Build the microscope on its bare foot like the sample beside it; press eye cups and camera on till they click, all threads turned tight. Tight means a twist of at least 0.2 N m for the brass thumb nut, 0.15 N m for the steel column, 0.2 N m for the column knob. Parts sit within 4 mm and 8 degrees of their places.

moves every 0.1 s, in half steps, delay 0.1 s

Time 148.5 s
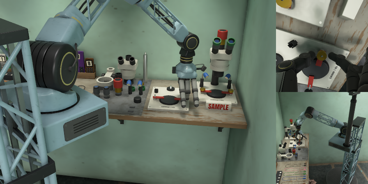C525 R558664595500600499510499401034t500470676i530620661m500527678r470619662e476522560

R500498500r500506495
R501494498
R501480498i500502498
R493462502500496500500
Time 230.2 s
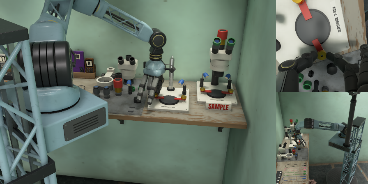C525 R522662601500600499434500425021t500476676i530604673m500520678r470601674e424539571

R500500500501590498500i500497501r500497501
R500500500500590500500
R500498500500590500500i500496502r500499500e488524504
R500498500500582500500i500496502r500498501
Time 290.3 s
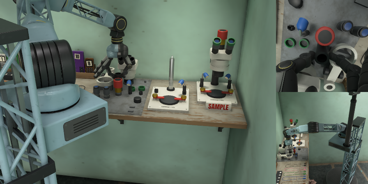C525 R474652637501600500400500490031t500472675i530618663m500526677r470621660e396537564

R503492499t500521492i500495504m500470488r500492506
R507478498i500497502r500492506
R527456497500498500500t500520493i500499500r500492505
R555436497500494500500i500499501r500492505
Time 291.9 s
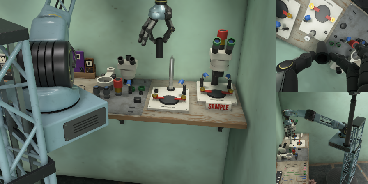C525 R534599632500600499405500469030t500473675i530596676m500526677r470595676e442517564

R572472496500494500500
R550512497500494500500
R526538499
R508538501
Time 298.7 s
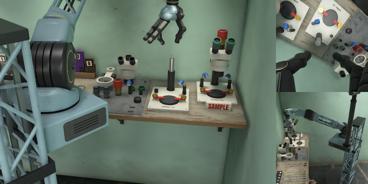C525 R540603631498600499407498463058t500459675i530624657m500540678r470622659e449521565

R390558487498488499500
R386570486499488497500
R386572486501488498500
R387570484501488498500
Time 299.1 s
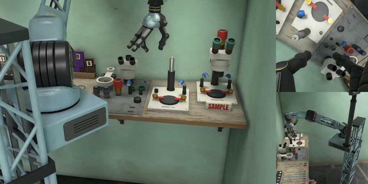C525 R518614629499600500410499456058t500459675i530624657m500540678r470622659e430517564

R387570484500488500500
R386572486498488499500
R386570486500488500500
R388570485500488500500
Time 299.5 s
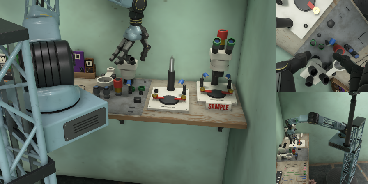C525 R495628626500600500414500448058t500459675i530624657m500540678r470622659e412517561

R399568486500490500500
R415564488500492500500
R441552493500494500500
R470540495
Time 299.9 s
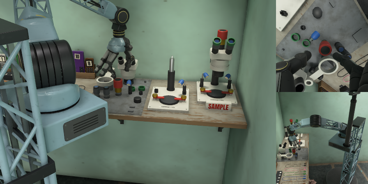C525 R475643624500600501418501442058t500459675i530624657m500540678r470622659e396520558

R492524499
hold
R502502501
R501500498
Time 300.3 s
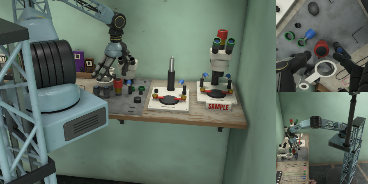C525 R474646624500600501418501442058t500459675i530624657m500540678r470622659e395522558

hold
hold
hold
R503508499
R503518499
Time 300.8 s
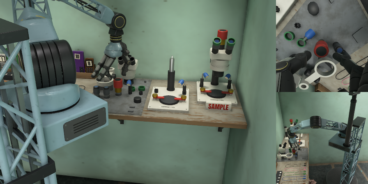C525 R474646624500600501418500442058t500459675i530624657m500540678r470622659e395522558

R501532498e497524509
R501538498
R501534498
R503524499
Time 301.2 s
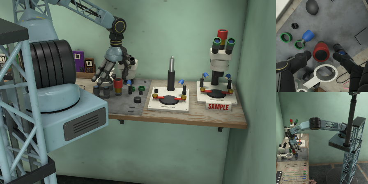C525 R474653623500600500419500442058t500459675i530624657m500540678r470622659e395526560

R500510500500500500500
hold
hold
hold
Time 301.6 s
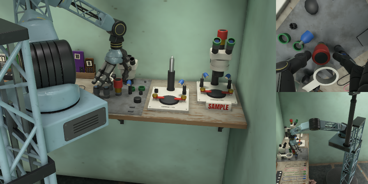C525 R474655623500600500419500442058t500459675i530624657m500540678r470622659e396528561

Rt500501501m500498500r500502498
Rt500504501m500495500
Rt500505500m500495500
Rt500505500m500495500r500503497
Rt500506500m500494500
Rm500495500
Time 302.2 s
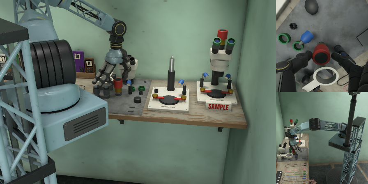C525 R474655623500600500419500442048t500463676i530624657m500534678r470621660e396528561

Rt500505500m500495500
Rt500504499m500493498r500503497
Rt500512497i500497503m500480494r500500499
Rt500520493i500493506m500469488r500497503
R500498500t500522493i500491508m500468488r500494505
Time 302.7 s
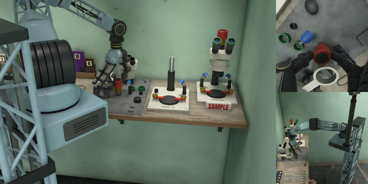C525 R474655623500600500419500442042t500466676i530624658m500531678r470619662e396528561

R501484498t500523493i500492506m500467488r500494504
R502466494t500522493i500491506r500493505
R501450475i500494504
R500448447i500498501r500493504
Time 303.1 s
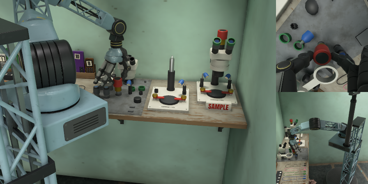C525 R474651623500600500419500442041t500467676i530608670m500531678r470611668e395524559

R498470412
R498498389r500495503
R498520390r500494503
R498526412
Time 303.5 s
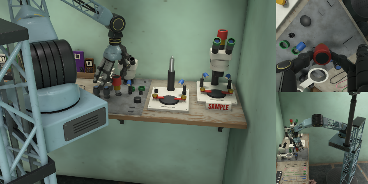C525 R474647605500600501419501442041t500467676i530603674m500531678r470604672e392513552

R498528446
R500524477i500505497r500496502
R500516494
Rr500496502
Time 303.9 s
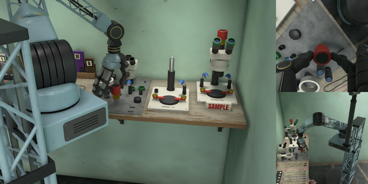C525 R473652595500600500418500442041t500467676i530604673m500531678r470599675e392513552

hold
hold
hold
R502500501499500504500
R504500501498500506500
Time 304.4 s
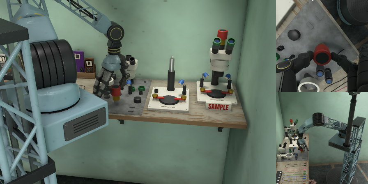C525 R473653595500600500418500442041t500467676i530607671m500531678r470596676e392513552

R506504502
R502508501
R500510500
R501510498
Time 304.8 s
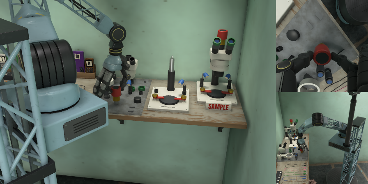C525 R474654596498600499419498442041t500467676i530607671m500531678r470596676e394514554

hold
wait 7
R500500500t500515496m500476493r500499500
Rt500505499m500493499
Rt500499500m500500501r500501500
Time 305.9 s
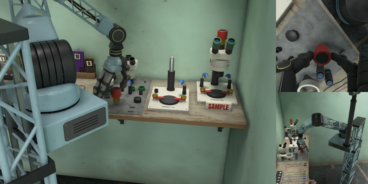C525 R474655596498600499419498442041t500467676i530607671m500531678r470595676e394515554

Rm500501500r500501500
Rt500499500
Rt500499500m500500499
Rt500497500m500502500
Rt500493500i500506495m500506500r500511494
Ri500511491r500517490
Rt500496500i500509493r500516490
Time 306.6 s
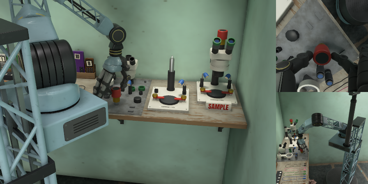C525 R474655596498600499419498442052t500461676i530608670m500536678r470601674e394515554

Rt500499500i500509493m500501500r500515489
Ri500514488r500513490
Rr500510492
Rr500506495
